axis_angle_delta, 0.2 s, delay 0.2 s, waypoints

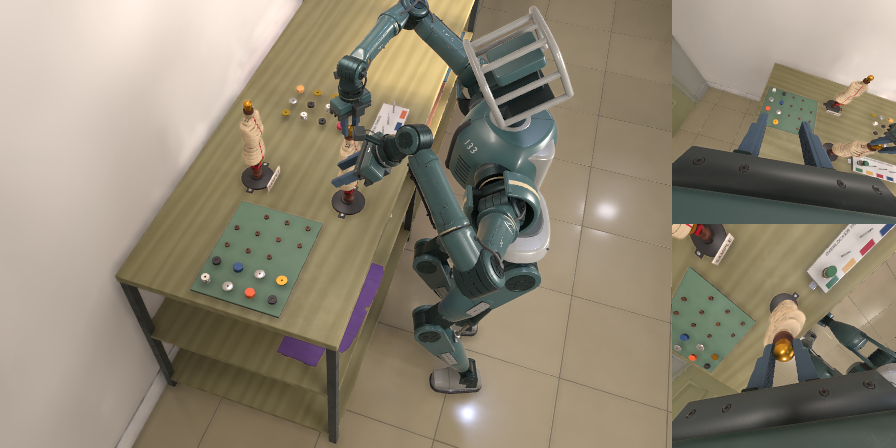R 434 -113 321, 0 0 -100, -75 -66 0, 26. L 433 258 531, 72 -13 -68, -17 -98 0, 44. Base. Camera 364 1243 1585, 5 -62 -78, -100 -8 0

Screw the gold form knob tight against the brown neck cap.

right position: 0.2 0.0 0.0; rotation: 0.00 0.00 -1.00 58.9; gripper: 0.0
left position: 0.1 0.0 0.0
base: 0.0 0.0 0.0
